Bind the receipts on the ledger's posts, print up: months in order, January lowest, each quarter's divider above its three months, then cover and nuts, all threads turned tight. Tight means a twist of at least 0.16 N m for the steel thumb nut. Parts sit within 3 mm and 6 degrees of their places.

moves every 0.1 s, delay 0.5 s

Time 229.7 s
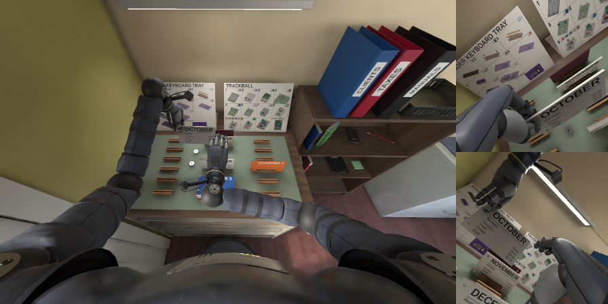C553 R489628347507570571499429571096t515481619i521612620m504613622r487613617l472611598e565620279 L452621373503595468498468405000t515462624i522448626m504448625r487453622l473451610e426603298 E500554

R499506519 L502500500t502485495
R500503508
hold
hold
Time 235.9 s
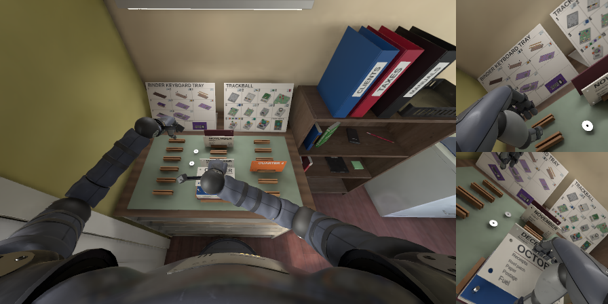C553 R486650328500600504503496600086t515495624i521597625m504597625r488597621l472594608e560622275 L438633377501599517498517401021t516471625i521436625m504436626r487435622l473434610e395603277 E500554

R501508500
R501508500
R500505500
hold
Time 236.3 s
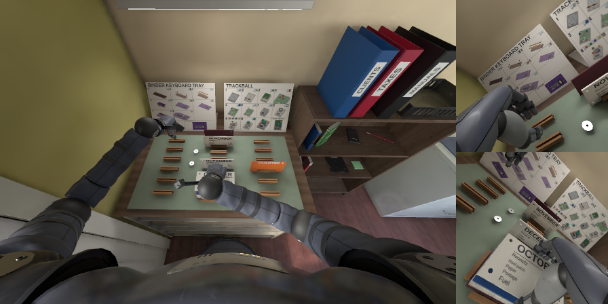C553 R486650323502600502503498600086t515495624i521597625m504597625r488597621l472594608e559623274 L438633377501599517498517401021t516471625i521436625m504436626r487435622l473434610e395603277 E500554

hold
hold
R500501500 Lt499507500i500492500m500492500r500492500l500492500
R501503500 Lt499516500i500484500m500485500r501489500l499483500
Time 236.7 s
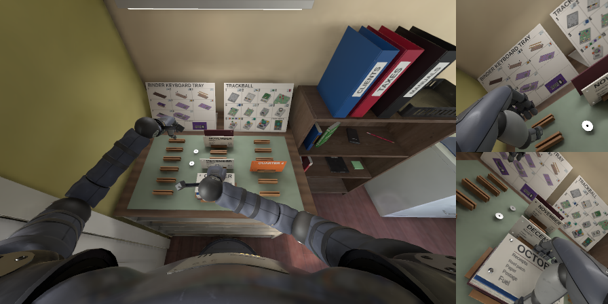C553 R486653323502600501503499600086t515495624i521597625m504597625r488597621l472594608e559623272 L438633377501599517498517401021t516471625i521436625m504436626r487435622l473434610e395603277 E500554

R501507500r499499500 Lt500523500i500477500m500483500r501482501l499480500
R500511500 Lt500526500i500475500m500479501r500478501l500480497
R500512500 Lt500526498i500474499m500473500r500475501l501483494
R500511499 Lt500523495i500476495m500474497r500470495l501482491
R501507499 Lt500518494i500485494m500482495l500484491
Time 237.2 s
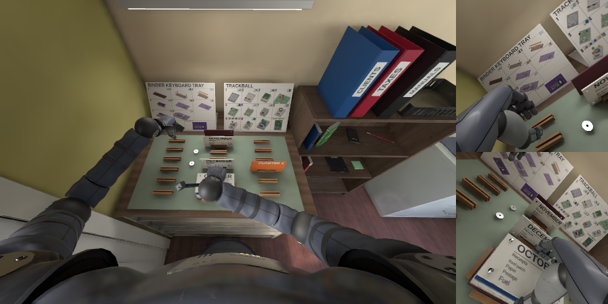C553 R486654323502600501503499600086t515495624i521597625m504597625r488597621l472594608e559623272 L438633377501599517498517401023t515472625i521434625m504434626r487434622l473432610e395603277 E500554

Lt500510496i500493496m500489496
Rr501498500 Li500495497l499495497
Li500496497
Rt500502500r500499500 Li500496497l499496498
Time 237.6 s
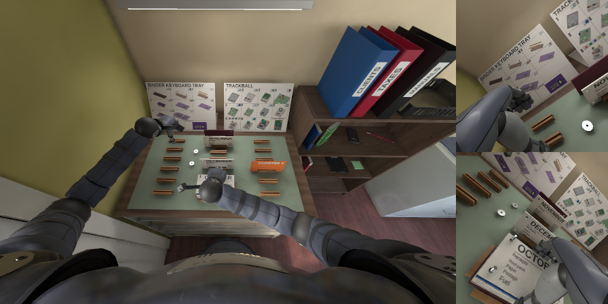C553 R486658323502600501502499600087t515495624i521597625m504597625r487597621l472594608e560624271 L438633377501599517498517401082t515502625i521402626m504407627r488407623l473408608e395603277 E500554

R500501500t500501500i500499500 Ll499496497
R500500500t500499500i500501500m500501500r499501500l500501500
R500494500t500498500i500503500m500503500r500503500l500502499
R500485500t500497500i500504500m500504500r500504500l500503499e500497507 Ll499497498
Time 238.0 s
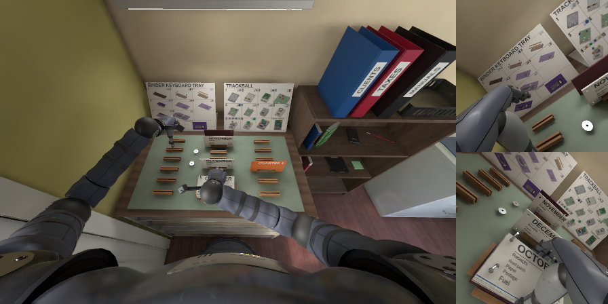C553 R486659323502600501503499600087t515495624i521597625m504597625r487597621l472594608e560624270 L438633377501599517498517401096t515519620i521391623m504388622r488386618l473395601e395603277 E500554

R499471501t500495500i500506500m500506500r500507500l500507497
R501462503t500489496i500512496m500512497r500513497l499514492
R504466515t500489495i500511495m500512496r501513496l500511493
R508476529r501508497
R511488539l500505497
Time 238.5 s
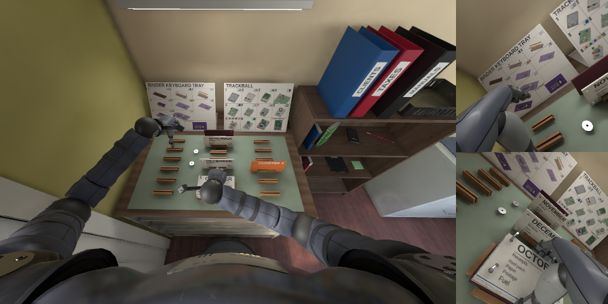C553 R486659323502600501503499600090t515493624i521598625m504598625r487598621l473593608e560624271 L438633377501599517498517401096t515519619i521391623m504387622r488386618l472391599e395603277 E500554

R512497540e506489519
R509500531
R506500519t500501499l499504497
R502500508t500501500
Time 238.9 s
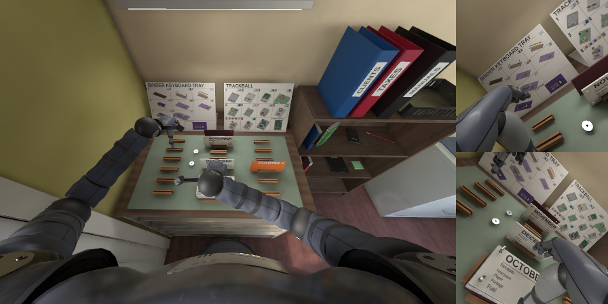C553 R487645326502600501502499600096t515483621i521610622m504610623r487611619l473604603e559622276 L438633377501599517498517401096t515519619i521391623m504387622r488386618l472389597e395603277 E500554

hold
hold
R500500500 L500500500
R501500501t500504502i500496502m500496502r500496502l500493505
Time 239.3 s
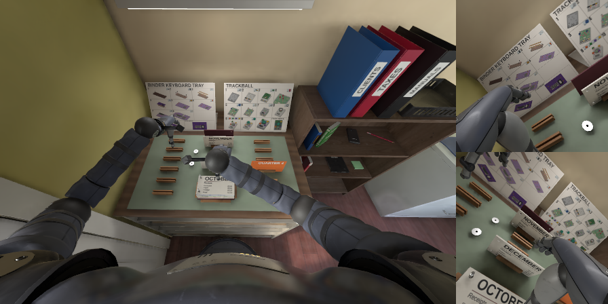C553 R491642341502600501503499600096t515480619i521613620m504613621r487613618l473608600e560617283 L438633377501599517498517401096t515519619i521391623m504387622r488386618l472389597e395603277 E500554

R503500507500499501500t500511505i500489505m500488504r500488504l500487508
R505499515500499502500t500511505i500489505
R508499528500500503500t500509503i500490503m500490502r500491502l500490504
R512500539500500505500t500508501i500492501m500489501r500488500l500491503
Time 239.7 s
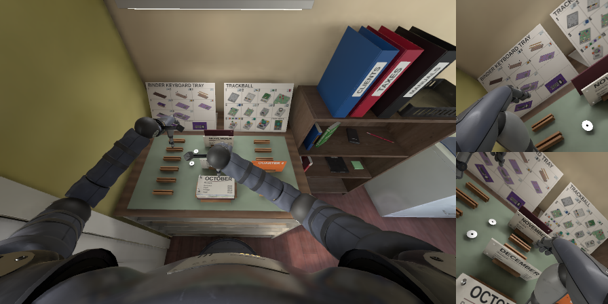C553 R492642343502600501503499600096t515481619i521613620m504614621r487613618l473609599e560617284 L438633377501599517498517401096t515519619i521391623m504387622r488386618l472389597e395603277 E500554

R515500546500500506500t500506500i500487500m500487500r500488500l500492502
R515499549500500506500t500505500i500488500m500488500r500488500l500487501e506486517
R515498549500500506500t500511500i500488500m500488500r500488500l500486501e504484519
R515499548500500506500t500513500i500487500m500488500r500488500l500488500e501484517
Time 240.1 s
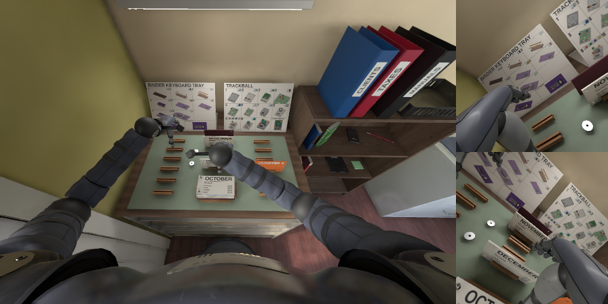C553 R493642347501600501502499600096t515489623i521604624m504604625r488604621l473598606e561616285 L438633377501599517498517401096t515519619i521391623m504387622r488386618l472389597e395603277 E500554

R514503546500500506500t500512500i500488500m500488500r500488500l500488500e497485516
R512509541501500506500t500511500i500488500m500488500r500488500l500494500e495487514
R507520526501501504500t500511500i500488500m500488500r500488500l500495500
R503529510t500511500i500490500m500490500r500493500l500497500
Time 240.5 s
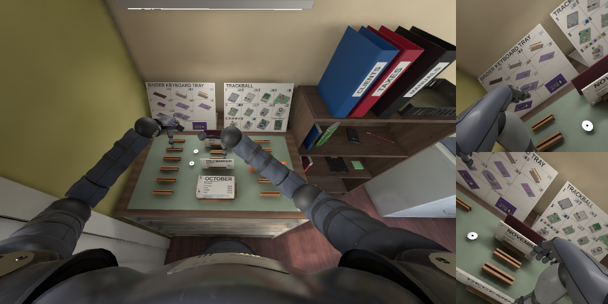C553 R498642366493600500502500600077t515498624i521590625m504590625r488590622l473585609e563611291 L438633377501599517498517401096t515519619i521391623m504387622r488386618l472389597e395603277 E500554

R500528502t500511500i500495500m500495500r500495500
R500519499i500499500m500499500r500497500
R500510499t500503499i500496499m500498499
Rt500502500i500498500m500499500
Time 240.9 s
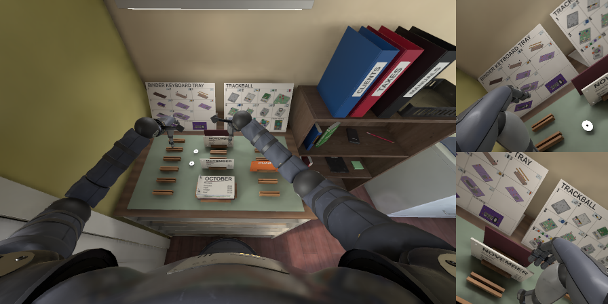C553 R504643386484599500501501600048t515512624i521575625m504575625r488575622l473570609e562605299 L438633377500599517498517401096t515519619i521391623m504387622r488386618l472389597e395603277 E500554

Rt500503500i500499500
Rt500508499i500498500m500499500
Rt499505500i500496500m500495500r500496500l500496500
Rt499504500i500496500r500495500l500495500
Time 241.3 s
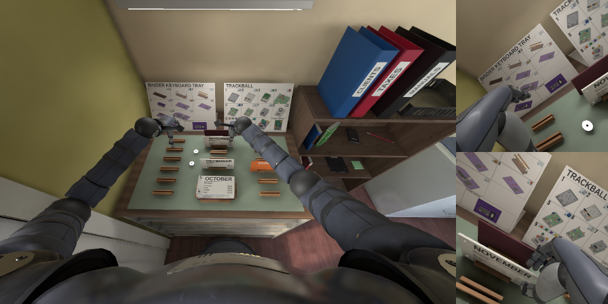C553 R505654389483599500502500600026t515525625i521566625m504566625r488566622l473567609e560606298 L438633377501599517498517401096t515519619i521391623m504387622r488386618l472389597e395603277 E500554

Rt500502500i500496500m500495500r500495500l500495500
Rt500503500i500496500m500495500r500495500l500495500
Rt500503500i500496500m500495500r500495500l500495500
Rt500503500i500495500m500495500r500495500l500495500
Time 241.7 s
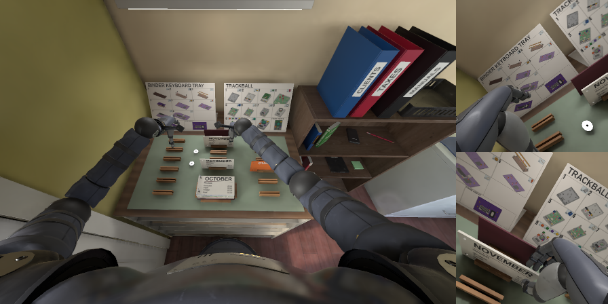C553 R505655389483599501502500600020t516529624i521564625m504565625r488565622l473567609e559606298 L438633377501599517498517401096t515519619i521391623m504387622r488386618l472389597e395603277 E500554

Rt500503500i500495500m500495500r500495500l500495500
Rt500504500i500495500m500495500r500495500l500495500
Rt500502500i500496500
Rt501505499i500498499m500499499r500495500l500495500
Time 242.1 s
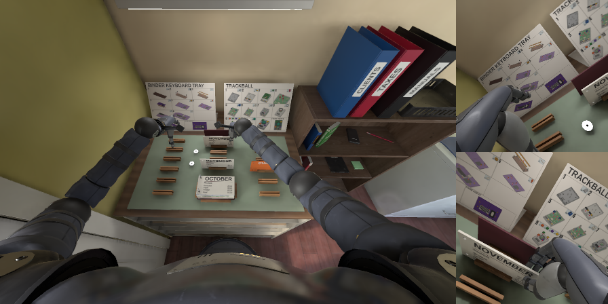C553 R505655389483599501502500600010t515533624i521558625m504558625r488559622l473561609e559606298 L438633377501599517498517401096t515519619i521391623m504387622r488386618l472389597e395603277 E500554

Rt501510496i499496497m501499498
Rt501515495i499494497m501498498
R500499500t501513495m500497498 L501500499501500500500
R500491500i500492497m500495498r500499500l500499500 L506498497503500500500
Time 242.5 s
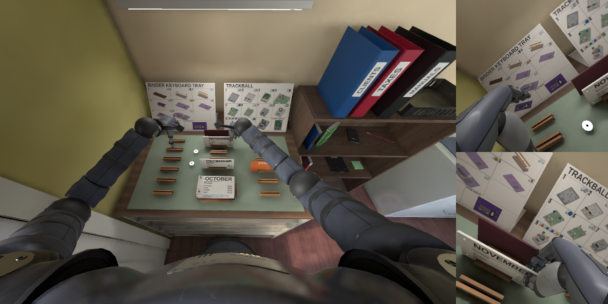C553 R505655389483599501502500600002t515536624i521553626m504553626r488553622l473555609e559606298 L438633377501599517498517401096t515519619i521391623m504387622r488386618l472389597e395603277 E500554

R500481500t501511496 L512496493505500500500
R500466500i499491497 L523494487510500500500
R501454499i499492497 L533492481514500500500
R503448497497499500500e509485512 L538490478516500500500
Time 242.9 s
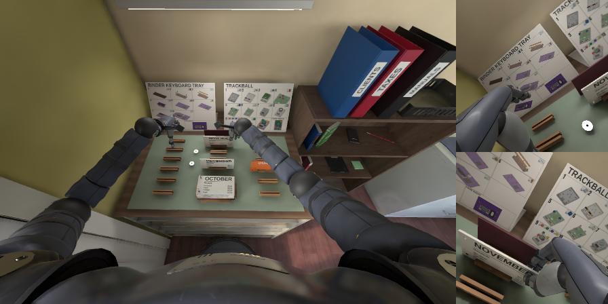C553 R505655389483599501502500600000t515538624i521553625m504553625r488548622l473550609e559606298 L438633377501599517498517401096t515519619i521391623m504387622r488386618l472389597e395603277 E500554

R506450494494499500500 L539490478518500500500
R512464490488500500500 L539491479518500500500
R518479486483500500500 L539491479517500500500
R520489485481500501500 L539491480517500500500
